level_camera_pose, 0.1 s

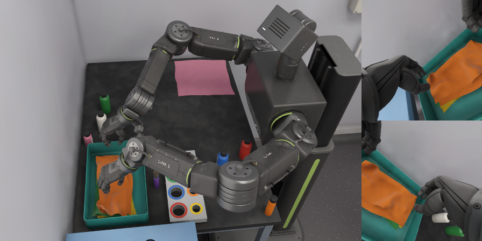R -201 969 796, 0 100 0, -99 0 -12, 22, tips 12 22 104, 18 57 105, 3 56 105, -10 57 102, -23 58 92. L -182 970 635, 0 100 0, 99 0 12, 21, tips 13 -22 104, 18 -56 106, 4 -56 105, -10 -57 102, -23 -58 91. Base. Camera 1107, 2 73 68, 100 -3 0
R450742449500600500401500488022t500500500i500500500m500500500r500500500l500500500 L454743409500600500599500512021t500500500i500500500m500500500r500500500l500500500 B500500500

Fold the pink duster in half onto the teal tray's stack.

R453742448500600500400500491041t500489500i500512500m500512500r500511500l500512500 L457742408500600500600500509040t500511500i500489500m500488500r500490500l500489500
